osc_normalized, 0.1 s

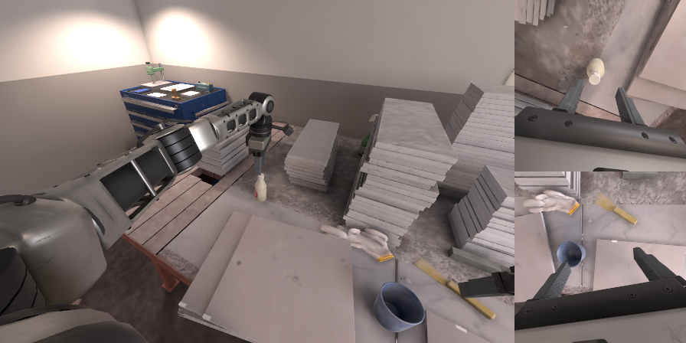R 427 -229 1001, 33 9 -94, 25 -97 0, 108. L 604 318 962, 0 -1 -100, -97 -26 0, 56. Base. Head 30 35. Camera 116 45 1335, 70 41 -58, 51 -86 0

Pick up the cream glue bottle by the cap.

[0.000, 0.000, 0.000, 0.000, 0.000, 0.000, -0.96, 0.029, 0.011, -0.078, 0.000, 0.000, 0.000, -0.01, 0.000, 0.000, 0.000, 0.000, 0.000]
